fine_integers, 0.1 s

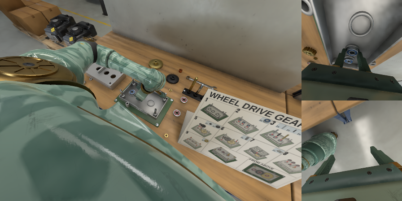R 120 -527 129, 0 -1 -100, 1 -100 1, 110. L 309 295 43, -6 43 -90, -99 -15 0, 35. Base. Head 40 60. Camera 105 43 539, 38 32 -87, 64 -77 0
11967,-52675,12940,31342,105,-14,11000,30902,29512,4321,-21287,18340,4803,3533,0,0,0,6987,10496

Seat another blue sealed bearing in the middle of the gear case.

12002,-52672,12953,31340,105,-16,11000,30893,29511,4072,-21320,18330,4707,4377,1,2,-1,6979,10494
